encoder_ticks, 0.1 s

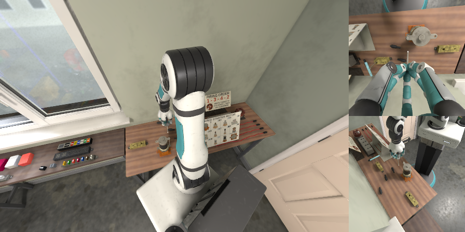R joints 21 12 130 -4 38 -26, 425 -154 322, -1 -4 -100, 99 13 -2, 5, tips 0 -10 146, 10 -3 146, 6 9 147, -6 9 146, -10 -3 147. Torso joints 866. Base. Camera 1 136 1008, 49 -42 -76, -65 -76 0
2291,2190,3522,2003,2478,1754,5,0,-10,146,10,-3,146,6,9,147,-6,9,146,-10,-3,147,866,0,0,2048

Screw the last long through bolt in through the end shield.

2220,2135,3557,2027,2504,1704,0,0,3,138,-7,3,134,-5,-7,134,4,-7,134,8,3,135,866,0,0,2048
